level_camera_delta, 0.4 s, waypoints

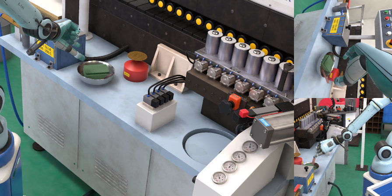R -169 876 1633, 72 66 21, -28 -1 96, 53, tips 18 7 148, 18 103 149, 8 52 89, -12 48 78, -25 47 71. Camera 1686, 6 54 84, 99 -10 0

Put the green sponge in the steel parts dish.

R495495494499500501500t500500500i501501500m500500500r500500500l500500500
